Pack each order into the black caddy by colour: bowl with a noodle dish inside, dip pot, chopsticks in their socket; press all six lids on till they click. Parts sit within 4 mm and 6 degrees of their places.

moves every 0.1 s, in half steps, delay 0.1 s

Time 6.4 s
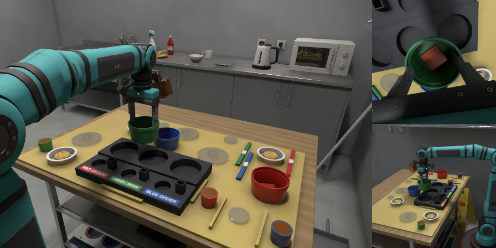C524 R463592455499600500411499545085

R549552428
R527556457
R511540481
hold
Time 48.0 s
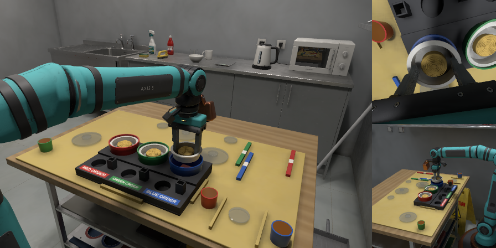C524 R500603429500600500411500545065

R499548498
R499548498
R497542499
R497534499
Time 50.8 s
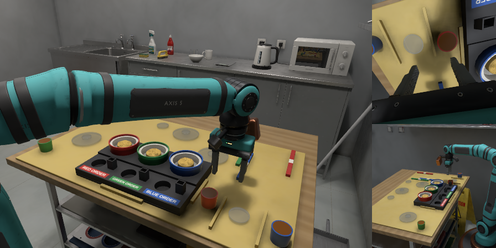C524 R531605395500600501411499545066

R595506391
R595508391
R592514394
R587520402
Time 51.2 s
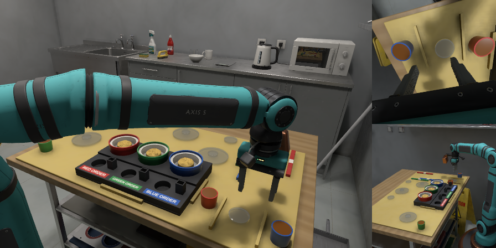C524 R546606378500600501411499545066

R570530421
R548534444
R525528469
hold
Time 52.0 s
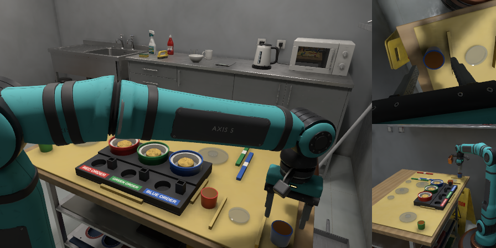C524 R558612364500600500411500545066

R499504498500500500497
R497518499500500500496
R496530497
R496540497500500500497
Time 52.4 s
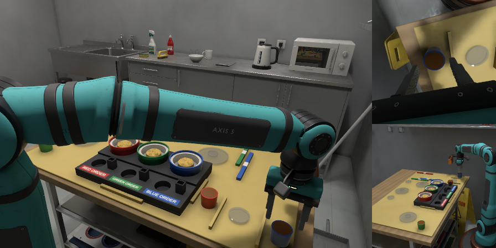C524 R559613364500600500411500545062

R497538499
R497532499500500500497
R497522499
R497510499502500499497
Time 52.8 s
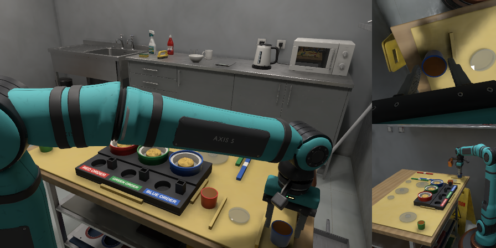C524 R559620364500600500411500545056

hold
hold
R497498499500500500497
hold
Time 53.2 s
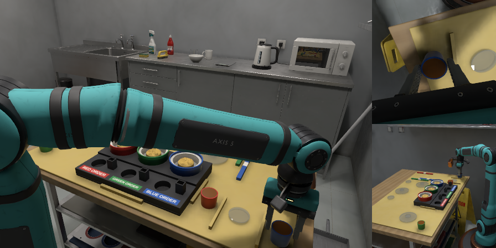C524 R558621364500600501411500545050

R499498498500500500497
hold
hold
hold
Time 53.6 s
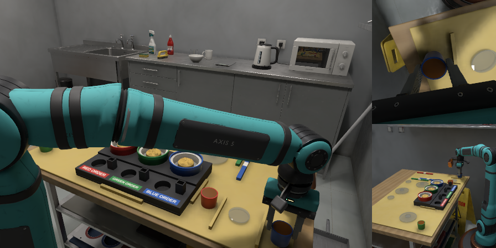C524 R559621364500600500411500545048

hold
hold
R496476500
R488456504
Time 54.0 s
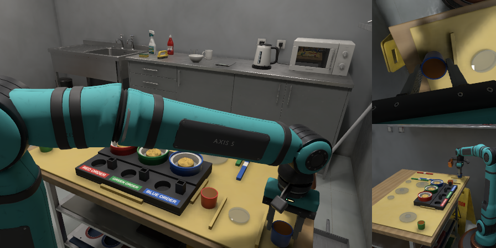C524 R559621364500600500411500545048

R464438518
R434436534
R405442551
R387450560
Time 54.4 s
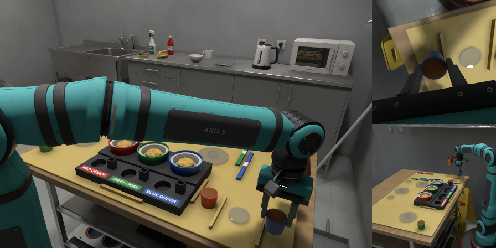C524 R553613368500600500411500545048

R376458565
R373464567
R371466568
R372468570
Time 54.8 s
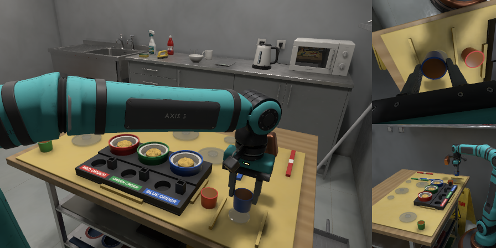C524 R533606378500600500411500545048

R372466570
R372466570
R372468570
R372470570
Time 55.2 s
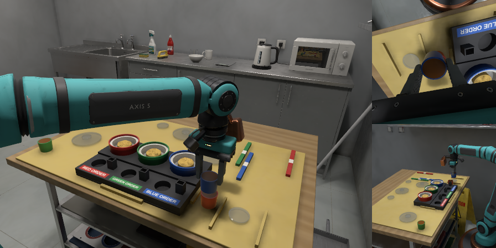C524 R515602388501600500411501545048

R372480570
R374496569
R389530559
R410560548
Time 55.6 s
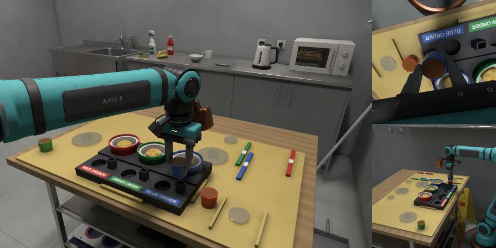C524 R492598401501600500411501545048

R441574530
R466570517
R486548507
hold
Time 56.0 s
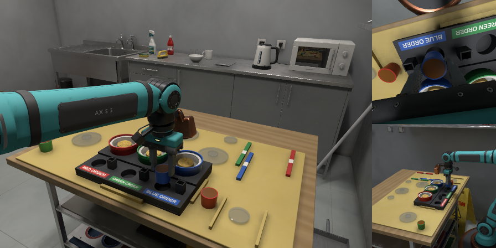C524 R482610406500600500411500545048

hold
hold
hold
R500516496
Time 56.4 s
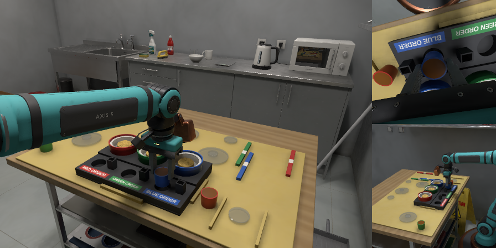C524 R482612407500600500411500545048

R500534496
R498546496
R499542498
R499526498
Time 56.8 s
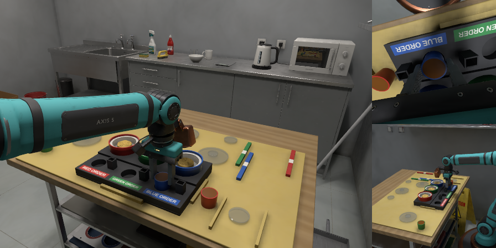C524 R482617407500600500411500545048

hold
hold
hold
hold
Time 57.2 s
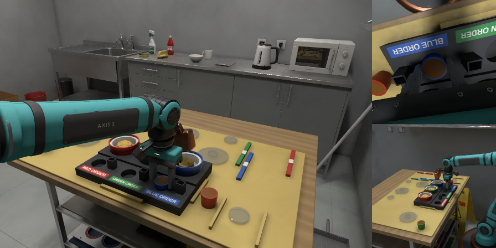C524 R482619406500600500411500545048

R499500498500500500514
hold
hold
hold
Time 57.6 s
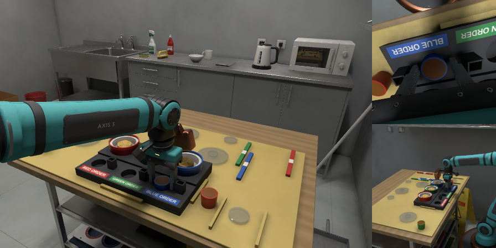C524 R482620406500600500411500545062

hold
hold
R499476498
R501450497
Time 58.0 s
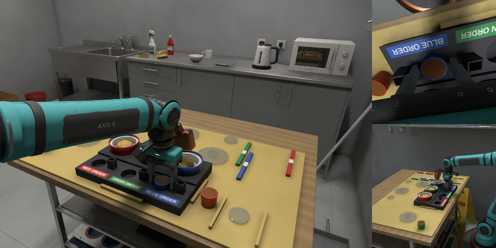C524 R482620406500600500411500545062

R509416495
R524398490
R554406482
R583432473500500500504
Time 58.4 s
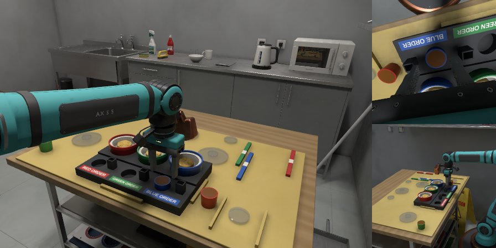C524 R484607406500600501411500545062

R608472465
R621504460
R625532458
R617546460
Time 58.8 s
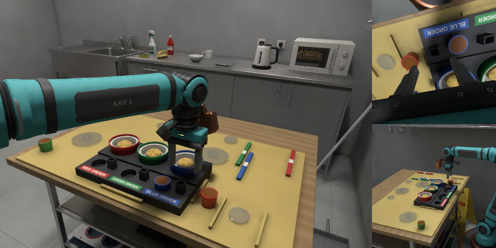C524 R501602401499600501411499545066

R592554469
R562552477
R531536486
R512518494
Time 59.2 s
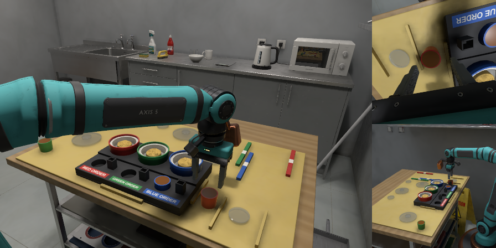C524 R516610396499600501411499545066

R503504496499500498500
hold
hold
R499512498500500500497
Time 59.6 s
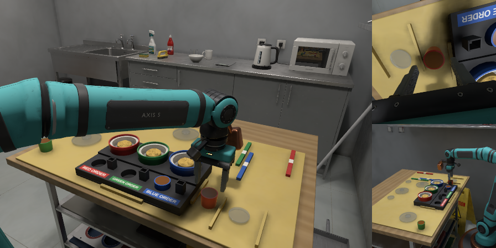C524 R517612396500600500411500545066

R499526498500500500496
R499540498
R497542499500500500497
R497536499
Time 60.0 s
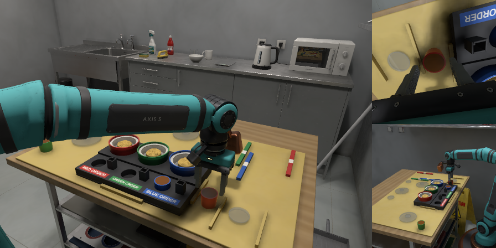C524 R517616395500600500411500545059

R497528499500500500497
R499516498
R499506498500500500497
hold
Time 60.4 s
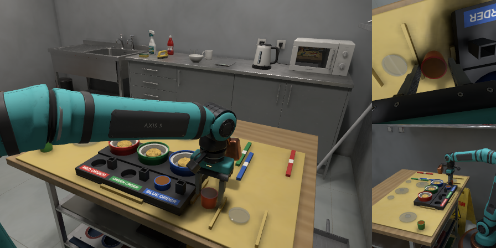C524 R517621396500600500411500545056

R499498498500500500497
hold
R499498498500500500497
hold
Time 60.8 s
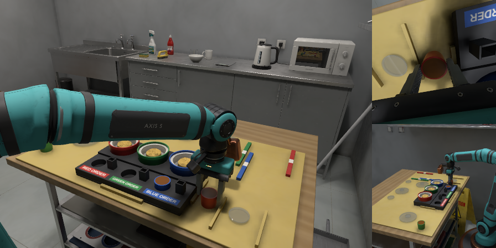C524 R517621396500600500411500545049

hold
hold
R497476499502500499497
R496452500502500499496
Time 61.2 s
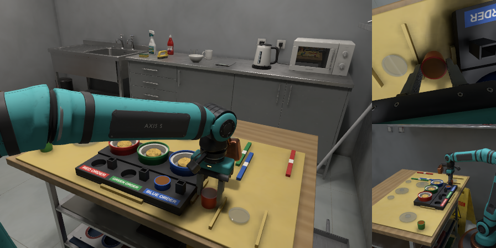C524 R517621395500600500411500545048

R483416506499500498508
R466396513
R437396526500500500500
R411412537
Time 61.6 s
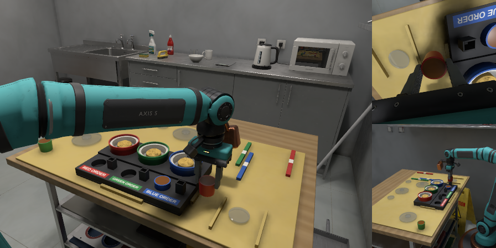C524 R514609397500600500411501545048

R389438546
R378460551
R373476554
R369486556
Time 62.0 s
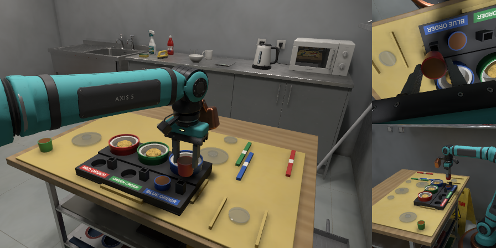C524 R497599404501600500411501545048

R367490557
R367490557
R367492557
R369492556
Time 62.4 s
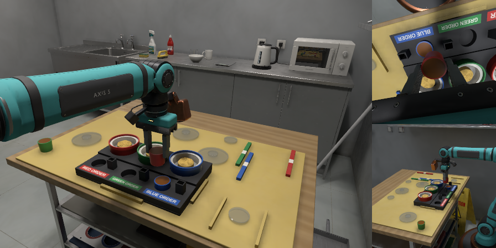C524 R476597414501600500411501545048

R369492556
R369490556
R367492557
R366494555
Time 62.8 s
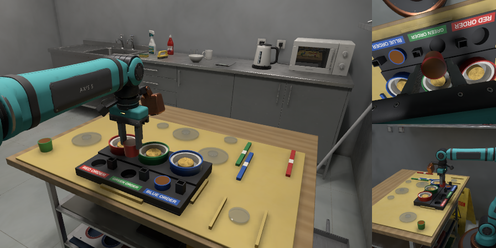C524 R455595423501600500411501545048

R368508554
R374524553
R391554547
R414576537
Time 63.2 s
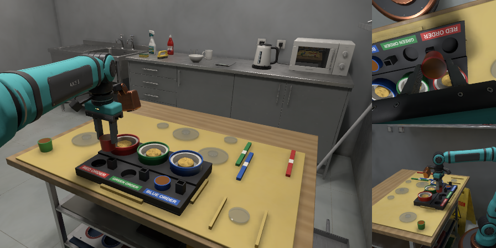C524 R434597432501600500411501545048

R444582522
R470574511
R488548504
hold
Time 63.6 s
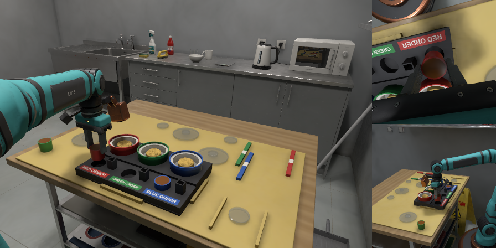C524 R425608436500600500411500545048

R499506498500500500500
hold
hold
R499516498
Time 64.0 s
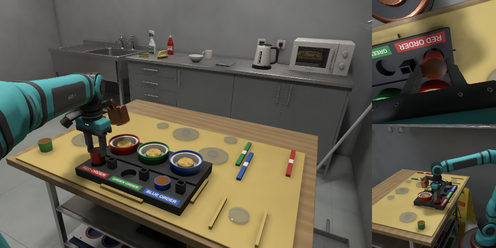C524 R424612436500600500411500545048

R499534498
R499544498
R499540498
R501526497
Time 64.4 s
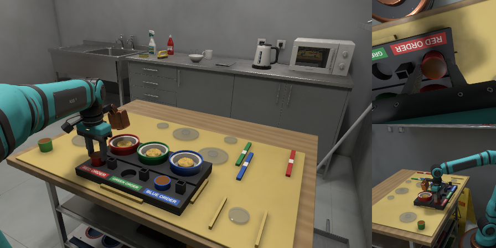C524 R424617436500600500411500545048

hold
hold
hold
R499500498500500500514
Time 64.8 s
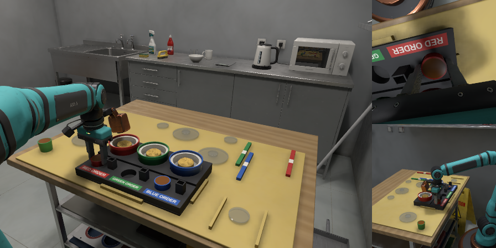C524 R424619436500600500411500545048

hold
hold
hold
hold
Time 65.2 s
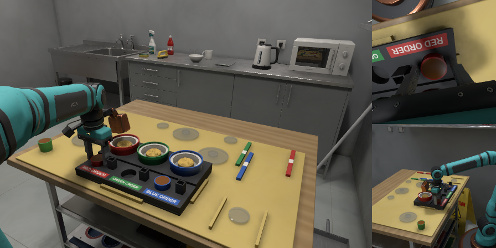C524 R424620436500600500411500545062

hold
R499476498
R496454500
R478440509
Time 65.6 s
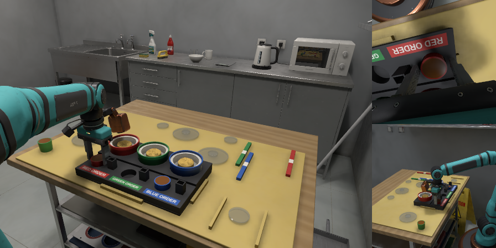C524 R424618436500600500411500545062

R453442522
R420456541
R393468555500500500504
R375480564
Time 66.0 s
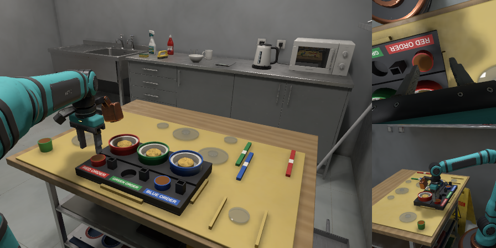C524 R416609440500600501411500545062

R367488566
R366494567
R367494568
R367496568
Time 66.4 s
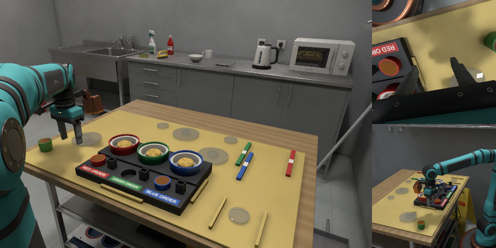C524 R395607451501600500411501545066

R367496568
R370502567
R375510564
R400522551
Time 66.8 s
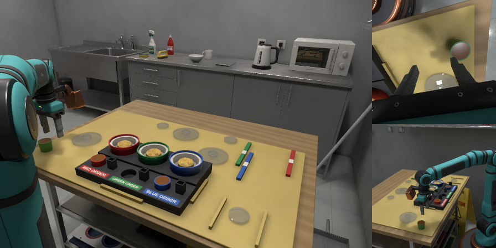C524 R374607463501600500411501545066

R428530535
R462524517
R483512506
hold
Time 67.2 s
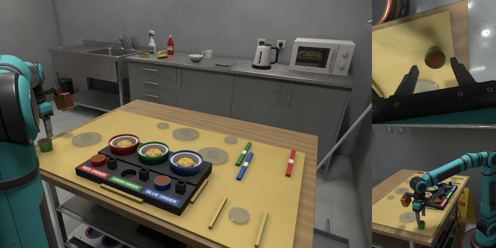C524 R362612469501600500411501545066

hold
hold
hold
hold
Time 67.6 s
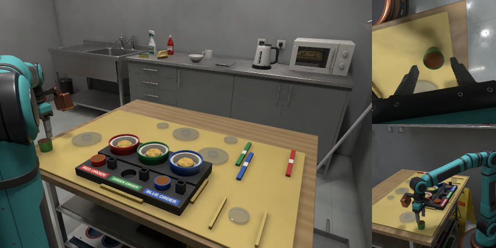C524 R361612469500600500411500545066

R504498498
hold
hold
R503510496500500500497
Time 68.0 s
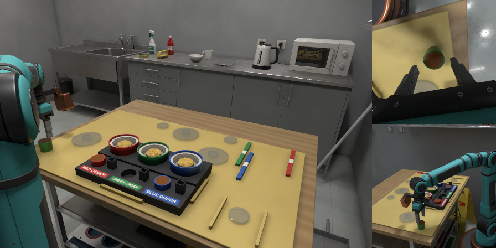C524 R362612469500600500411500545066

R503524496500500500496
R501536497500500500497
R502540499
R502534499500500500497
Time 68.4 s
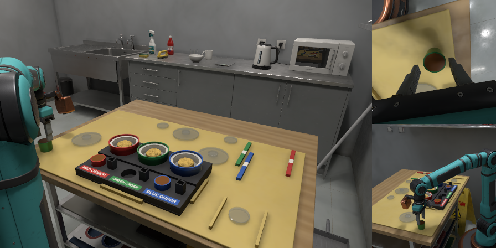C524 R362616469500600500411500545060

R501528497
R501516497500500500497
hold
hold
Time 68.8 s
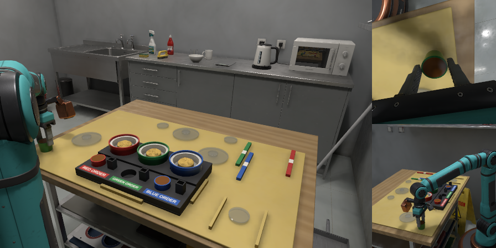C524 R362621469500600500411500545054

R501498497500500500497
hold
R501498497500500500497
hold
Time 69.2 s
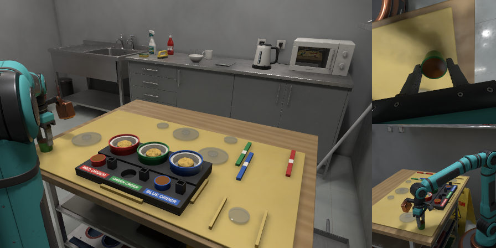C524 R362621469500600500411500545051

hold
R501496497500500500497
hold
hold
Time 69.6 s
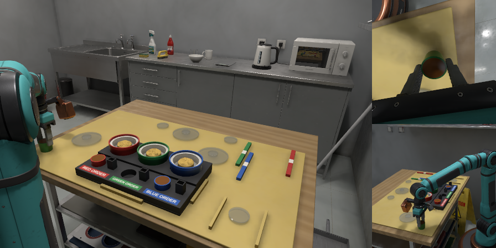C524 R362621469500600500411500545048

R504474498
R509450495
R533428481
R563424465
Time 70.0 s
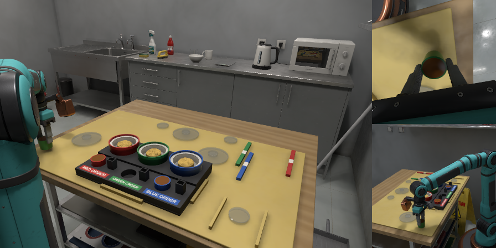C524 R362617469500600500411500545048

R594434447
R617450438
R626466434
R631476431
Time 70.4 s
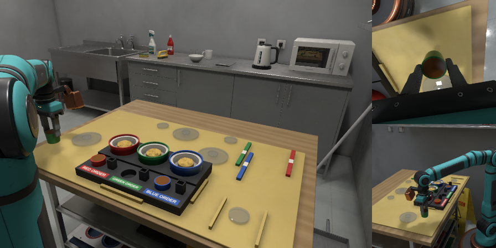C524 R377607461500600500411500545048

R630482429
R630484429
R630484429
R633484430
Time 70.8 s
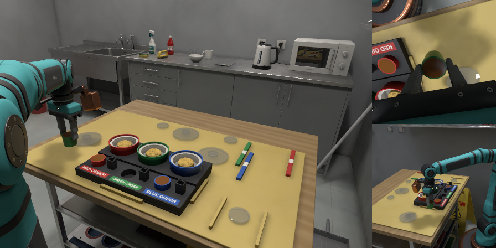C524 R396605452500600500411500546048

R633484430
R633484430
R631484431
R631484431
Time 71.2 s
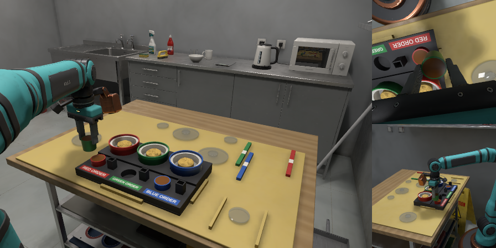C524 R420602439500600500411500545048

R631488431
R631496431
R624520435
R610540442
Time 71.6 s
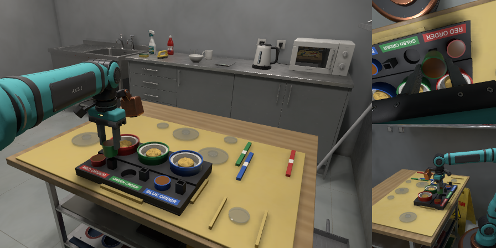C524 R441601428499600500411499545048

R577558458
R547558474
R520542487
hold
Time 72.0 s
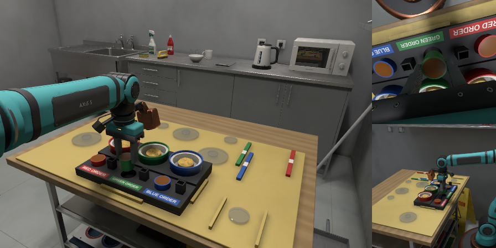C524 R453609422500600500411500546048

R501506497
hold
hold
hold
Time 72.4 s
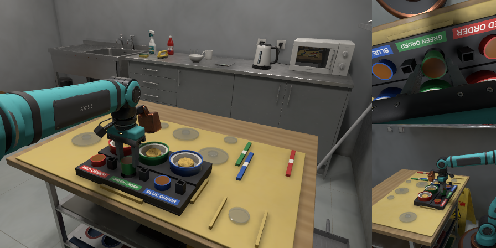C524 R454611421500600500411500545048

hold
hold
hold
R497498499
